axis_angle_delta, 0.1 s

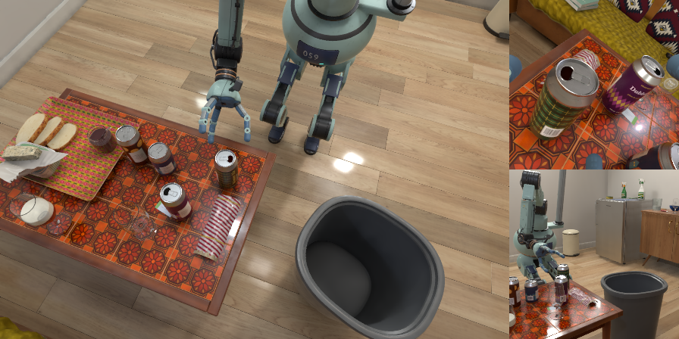R 506 -167 656, 90 25 -35, 26 -97 -1, 130, tips 0 -73 147, 63 36 147, -63 36 147. Camera 901 53 1338, -43 -13 -89, -33 94 3

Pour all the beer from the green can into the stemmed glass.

position: 0.4 0.1 -0.9; rotation: 0.23 -0.88 0.41 1.2; gripper: 13.0; thumb: 0.0 -0.1 0.0; index: 0.0 0.0 -0.1; middle: 0.0 0.0 -0.1
